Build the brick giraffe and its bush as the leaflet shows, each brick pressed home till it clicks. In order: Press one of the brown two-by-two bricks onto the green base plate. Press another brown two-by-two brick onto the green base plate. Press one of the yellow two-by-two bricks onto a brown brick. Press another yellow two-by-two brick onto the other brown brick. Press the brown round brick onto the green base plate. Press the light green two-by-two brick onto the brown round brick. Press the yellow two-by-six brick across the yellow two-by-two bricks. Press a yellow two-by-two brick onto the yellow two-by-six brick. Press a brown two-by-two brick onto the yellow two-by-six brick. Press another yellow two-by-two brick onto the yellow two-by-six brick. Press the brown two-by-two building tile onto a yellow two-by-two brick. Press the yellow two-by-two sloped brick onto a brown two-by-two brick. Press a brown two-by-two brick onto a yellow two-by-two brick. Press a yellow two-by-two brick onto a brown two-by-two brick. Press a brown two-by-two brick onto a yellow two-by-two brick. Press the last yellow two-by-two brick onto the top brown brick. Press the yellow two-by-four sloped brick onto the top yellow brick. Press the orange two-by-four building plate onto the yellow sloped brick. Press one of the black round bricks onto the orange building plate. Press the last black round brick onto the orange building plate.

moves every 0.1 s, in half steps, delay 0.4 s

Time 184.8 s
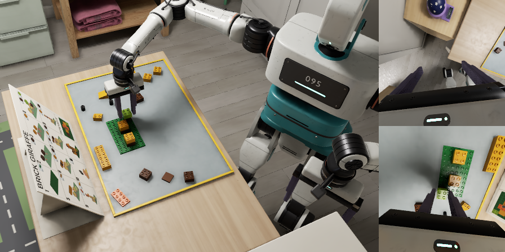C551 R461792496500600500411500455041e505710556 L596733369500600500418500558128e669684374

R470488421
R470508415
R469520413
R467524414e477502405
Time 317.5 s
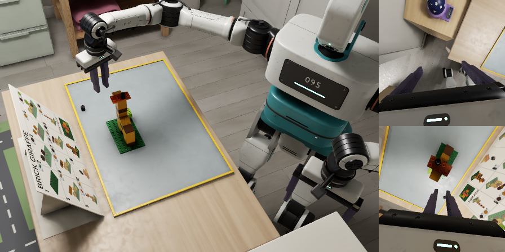C551 R438759496496600504434501425025e497708539 L596733370500600500418500558128e669685374

R451572525502476506500
R464570518502482506500
R476560511501488504500
R487548506
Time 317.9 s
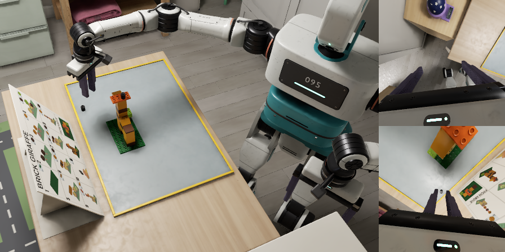C551 R425774503493600504453501412025e496711535 L596733370500600500418500558128e669685374

R494532502
R497520499
R498510501500498500500
hold
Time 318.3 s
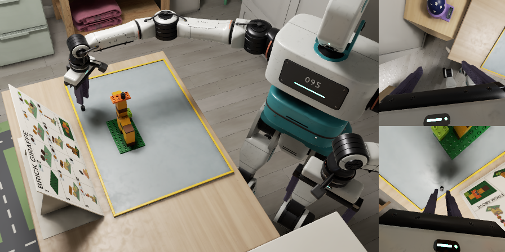C551 R420786506491599504462501407025e496715532 L596733369500600500418500558128e669685374

R500500500500500500500
hold
hold
R502508499
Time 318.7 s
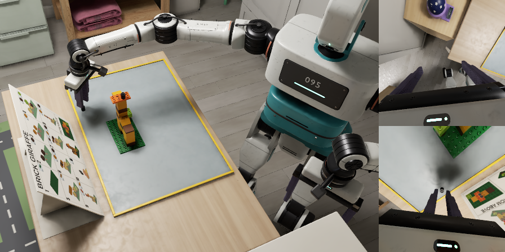C551 R419790507490599504463500407025e495717530 L596733369500600500418500558128e669685374

R502520499
R500530500
R499534498
R500526500
R500514500
